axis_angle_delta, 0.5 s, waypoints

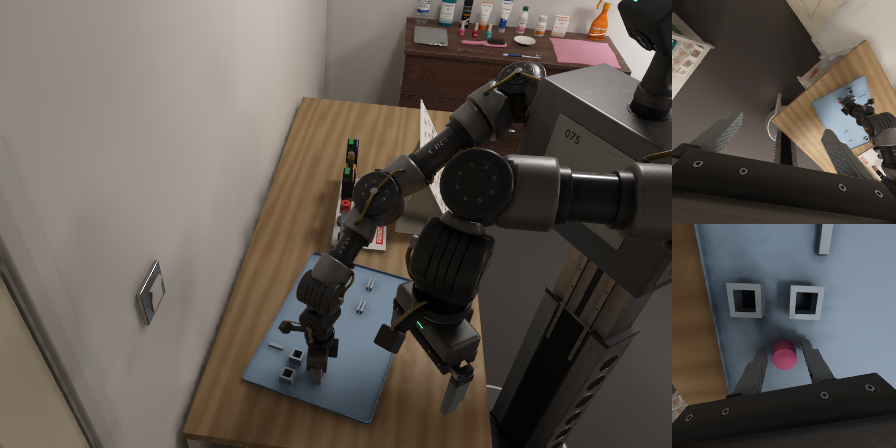R 566 -197 801, 0 0 -100, -53 -85 0, 48. L 608 177 1338, 0 0 -100, 0 -100 0, 110. Base. Camera 929 482 1952, -37 -65 -66, -89 46 5

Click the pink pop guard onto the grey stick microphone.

right position: 0.0 -0.1 0.0; gripper: 1.6
left position: 0.0 -0.1 0.0
base: 0.0 0.0 0.0
